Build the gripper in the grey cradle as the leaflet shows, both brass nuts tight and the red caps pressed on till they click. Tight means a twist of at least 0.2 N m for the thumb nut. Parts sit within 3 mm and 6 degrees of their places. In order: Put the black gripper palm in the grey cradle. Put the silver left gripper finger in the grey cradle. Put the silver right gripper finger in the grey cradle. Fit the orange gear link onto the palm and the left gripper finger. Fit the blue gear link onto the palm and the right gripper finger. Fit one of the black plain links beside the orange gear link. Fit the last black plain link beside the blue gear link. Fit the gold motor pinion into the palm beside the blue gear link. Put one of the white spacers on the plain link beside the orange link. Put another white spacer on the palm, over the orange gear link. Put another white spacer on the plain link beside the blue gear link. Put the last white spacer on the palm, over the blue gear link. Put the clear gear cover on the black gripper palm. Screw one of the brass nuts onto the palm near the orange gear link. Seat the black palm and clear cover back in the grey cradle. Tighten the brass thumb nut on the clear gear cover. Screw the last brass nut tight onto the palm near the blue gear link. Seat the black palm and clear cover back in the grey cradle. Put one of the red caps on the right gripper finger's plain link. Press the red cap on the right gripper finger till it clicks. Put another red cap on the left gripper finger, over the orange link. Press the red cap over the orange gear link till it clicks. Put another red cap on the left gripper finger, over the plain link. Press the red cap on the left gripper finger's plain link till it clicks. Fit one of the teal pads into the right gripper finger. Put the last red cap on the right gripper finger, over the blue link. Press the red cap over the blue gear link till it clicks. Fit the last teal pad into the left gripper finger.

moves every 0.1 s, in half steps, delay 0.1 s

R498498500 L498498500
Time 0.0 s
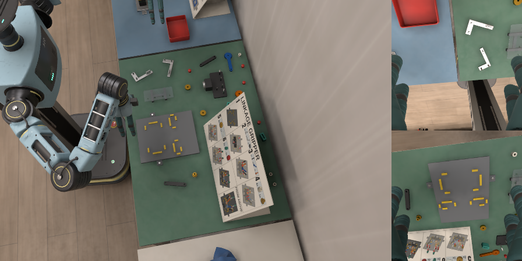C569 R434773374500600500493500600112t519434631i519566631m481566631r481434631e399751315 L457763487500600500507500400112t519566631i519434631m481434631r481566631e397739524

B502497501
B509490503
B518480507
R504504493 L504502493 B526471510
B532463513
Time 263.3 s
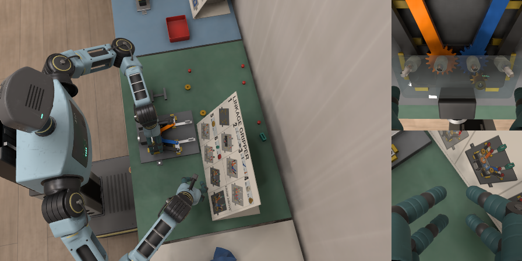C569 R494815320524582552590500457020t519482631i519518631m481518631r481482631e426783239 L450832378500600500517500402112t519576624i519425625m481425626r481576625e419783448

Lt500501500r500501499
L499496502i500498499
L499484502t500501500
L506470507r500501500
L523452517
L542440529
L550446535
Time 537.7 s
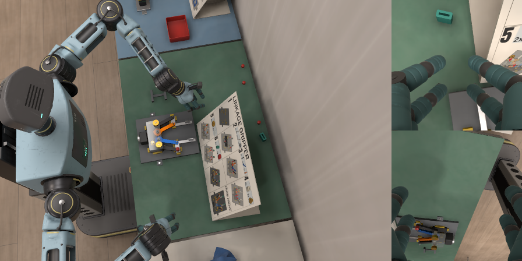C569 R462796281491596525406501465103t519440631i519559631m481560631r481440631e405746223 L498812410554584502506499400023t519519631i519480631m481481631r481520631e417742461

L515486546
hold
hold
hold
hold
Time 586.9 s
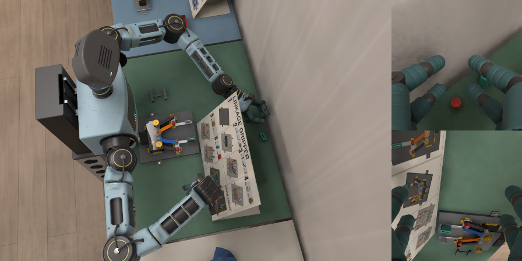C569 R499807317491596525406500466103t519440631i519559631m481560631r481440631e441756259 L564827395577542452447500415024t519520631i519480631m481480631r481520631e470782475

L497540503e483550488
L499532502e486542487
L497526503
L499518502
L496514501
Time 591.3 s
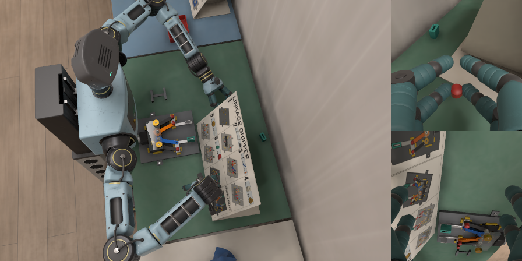C569 R499807317491596525406500466103t519440631i519559631m481560631r481440631e441756259 L523823407552542426418501443006t519511632i519489631m481487632r481513632e450770501

L353500478499542502500r500486494
L358500457499542502500m500514494
L366500434499542502500
L378500413500542502500r500485494
L390500397500542502500m500515494
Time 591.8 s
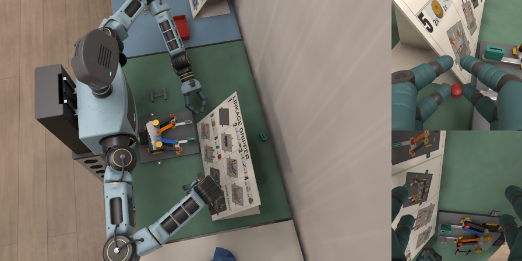C569 R499807317491596525406500466103t519440631i519559631m481560631r481440631e442756259 L495823401531542414406500466006t519511632i519489631m481487632r481513632e445759504

L402500384500542500500
L416498383500542500500m500515493r500484493
L429498388498540500500m500516493
L446500404498534500500
L460506428498526500500
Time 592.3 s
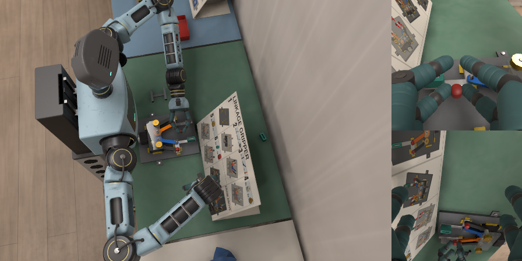C569 R499807317491597525406500466103t519440631i519559631m481560631r481440631e442756259 L477823379506542410400500493006t519511632i519489631m481487632r481513632e459761495

L475508455500518500500m500517493r500483493
L486506477
Lm500517492r500483492
Lr500482492
Lm500518492
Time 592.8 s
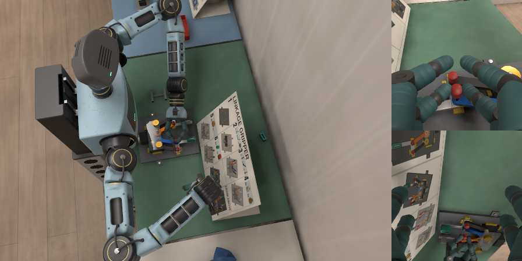C569 R499807317491596525406500466103t519440631i519559631m481560631r481440631e442756259 L473825371497542409400500503006t519511632i519489631m481487632r481513632e467762486

hold
Lr500481492
Lm500519492
Lr500481491
L497500503
Lm500519491r500480491
Lm500520491
hold
Lm500520490r500480490
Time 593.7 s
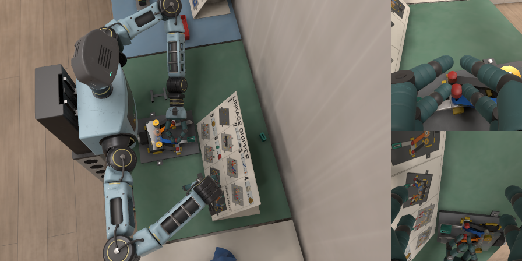C569 R499807317491596525406500466103t519440631i519559631m481560631r481440631e442756259 L473825371497542409400500503006t519511632i519489631m481487632r481513632e467762486

Lm500521490r500479490
hold
L498500500
L498504500500500498500
L498506500
L498508500m500522489r500478489
L498508500
L498508500
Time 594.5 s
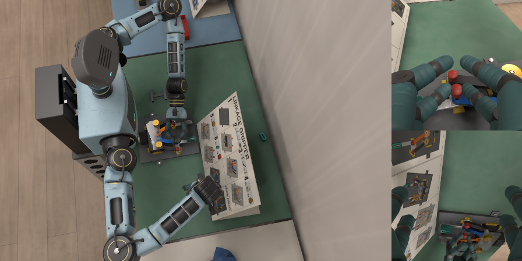C569 R499807317491596525406500466103t519440631i519559631m481560631r481440631e442756259 L473826371497542409400500503006t519511632i519489631m481487632r481513632e467763486

L498508500r500477489
Lm500523489
L498504500m500523488r500477488
hold
hold
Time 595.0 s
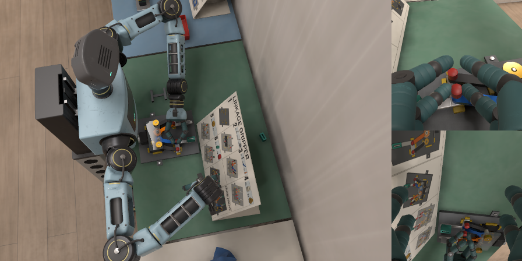C569 R499807317491596525406500466103t519440631i519559631m481560631r481440631e442756259 L473827371497542409400500503006t519511632i519489631m481487632r481512632e467764486

Lm500524488r500476488
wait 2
L499504502501500498500
L499506502m500525487r500475487
L499508502
L498508500
hold
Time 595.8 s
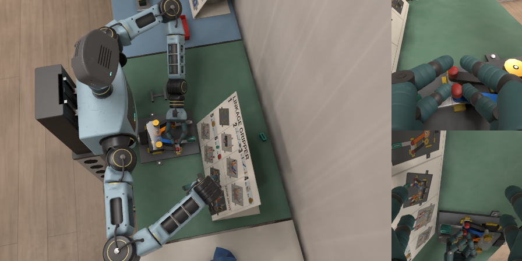C569 R499807317491596525406500466103t519440631i519559631m481560631r481440631e442756259 L473828371498543410400501503006t519511632i519489631m481488631r481512631e467765486

hold
hold
Lm500526486r500474486
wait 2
Lt500508499i500493499m500518488r500482488
Li500493500m500517489
Lt500506500m500516489r500484489
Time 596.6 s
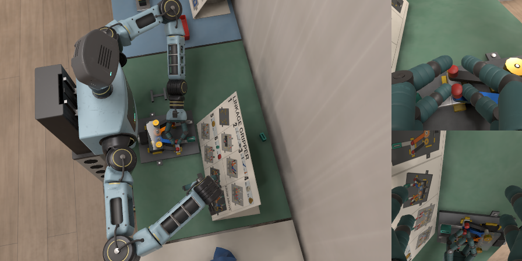C569 R499807317491596525406500466103t519440631i519559631m481560631r481440631e442756259 L473829371498543410400501503008t519512631i519488631m481488631r481512631e467766485

Lm500515490r500485490
Lm500514491r500486492
Lm500513493r500487493
Lr500488494
Lm500512495r500489495
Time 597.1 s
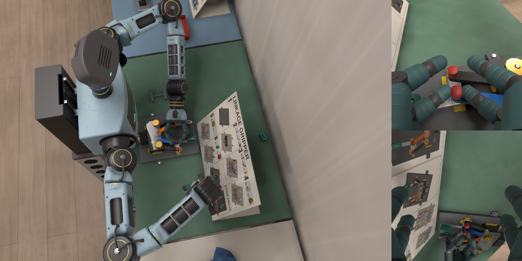C569 R499807317491596525406500466103t519440631i519559631m481560631r481440631e442756259 L473829370498543410400501503020t519519631i519482631m481487628r481513628e467766485

L497496503508500500500m500511496r500490496
L498490499521500501500m500510497r500491497
L497486497531500501500m500509497r500492497
L498484492537500499500m500508498r500493498
L496484493539500499500m500507498
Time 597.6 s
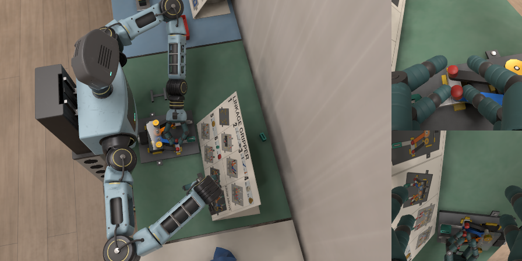C569 R499807317491596525406500466103t519440631i519559631m481560631r481440631e442756259 L473828370497550413400501503020t519519631i519482631m481487629r481513629e469760483

L496486493541500498500m500506499r500494499
L497490495535498500500m500505499r500495500
L498494499525498500500m500504499r500496500
Lm500503499r500497500
Lm500502499r500498499
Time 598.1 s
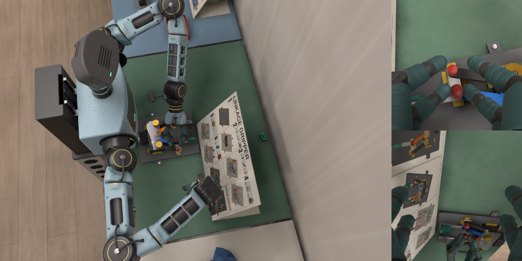C569 R499807317491596525406500466103t519440631i519559631m481560631r481440631e442756259 L473826369498569428400500503020t519519631i519482631m481487630r481514630e473741469

Lm500501499r500498499
Lm500500499r500499499
Lm500499500r500500499
Lr500501500
Lt500496500i500504500m500499501
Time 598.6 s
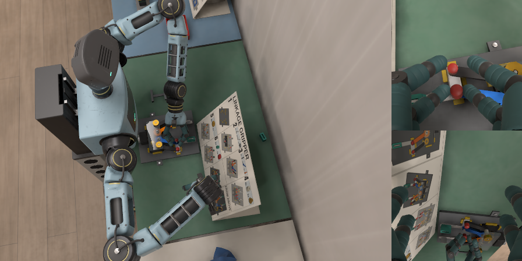C569 R499807317491596525406500466103t519440631i519559631m481560631r481440631e442756259 L473826369498571430400500503020t519519631i519482631m481485630r481514630e473738467

Lt500494500i500505500m500498501r500502501
Lt500494500i500505500m500497501r500502501
Lt500494500i500505500
Lt500494500i500505500
Lt500494500i500505500
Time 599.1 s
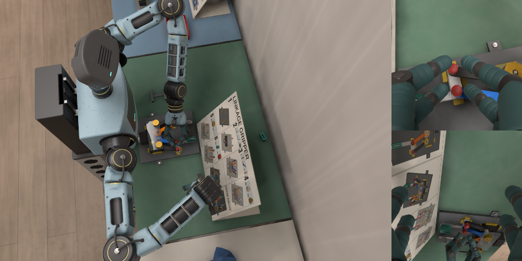C569 R499807317491596525406500466103t519440631i519559631m481560631r481440631e442756259 L473826369498571430400500503007t519511631i519488631m481482631r481516631e473738467

Lt500494500i500505500
Li500505500
Lt500495498i500507497m500507498r500493498
Lt500488493i500519490m500520492r500480492
Lt500480488i500530481m500531485r500470484
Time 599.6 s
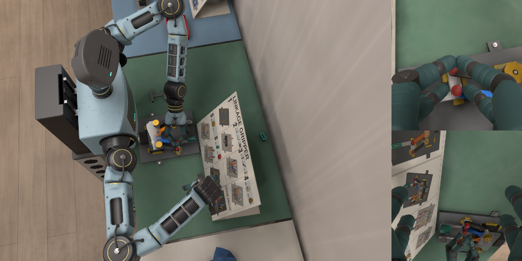C569 R499807317491596525406500466103t519440631i519559631m481560631r481440631e442756259 L473826369498571429400500503000t519505631i519493631m481485630r481514630e473738467

Lt500477485i500534476m500530482r500470481
Lm500524485r500476485
L498502500
L498504500
L498508500r500477484
L498510500
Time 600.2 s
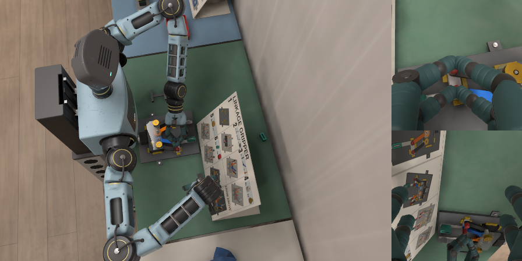C569 R499807317491596525406500466103t519440631i519559631m481560631r481440631e442756259 L473826369498571429400500503000t519503630i519494631m481494627r481504627e473739467

L499512502
L499514502
L499514502t500479487i500532478m500522486r500479486
L499512502500500500500t500483490i500527483m500517490r500484491
Lt500486493i500522488m500512494r500489495
Lt500490495i500516492m500506497r500495498
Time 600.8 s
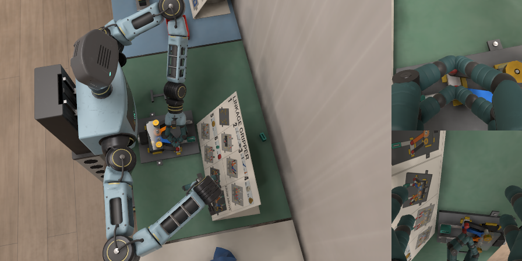C569 R499807317491596525406500466103t519440631i519559631m481560631r481440631e442756259 L473827369498571429400500503000t519503630i519494631m481493628r481504626e474740467

Lt500494498i500510496m500501501r500502502
L500512502t500495498i500509496m500501500
Lt500494497i500510495r500502502
L500506502t500497498i500506496m500501499r500505503
L501500504t500507500i500496499m500495501r500512505
L505494511498498499500t500515500i500488500m500490502r500517505
L508490525498494499500t500515500i500487500m500490501r500518505
L517486552494488499500m500492501r500519505
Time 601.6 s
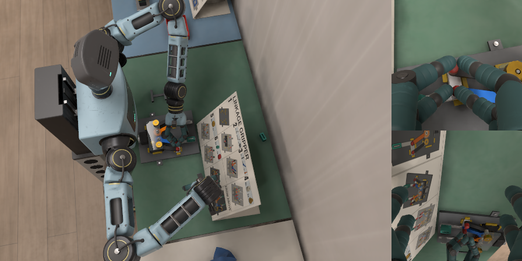C569 R499807317491596525406500466103t519440631i519559631m481560631r481440631e442756259 L474827369498571429400500503005t519511631i519490631m481487630r481506627e474740467

L529484577492482500500r500509502
L544486605487478499500r500502500
L559492622487474499500
L566496620487474499500
L570498610487476499500r500499500e440496566
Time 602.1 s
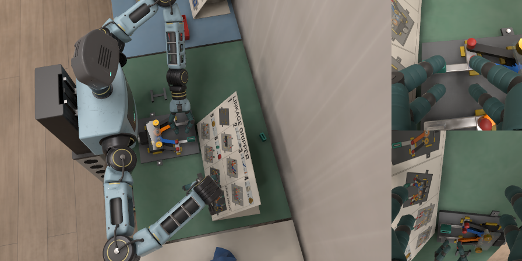C569 R499807317491596525406500466103t519440631i519559631m481560631r481440631e442756259 L481825384507566425400501491025t519521631i519480631m481479631r481522631e465739483

L574500601489478498500e444518565
L586502600489476498500e447532562
L602504597489474498500
L620504580489472497500e490530519
L637502555488472495500e517530496
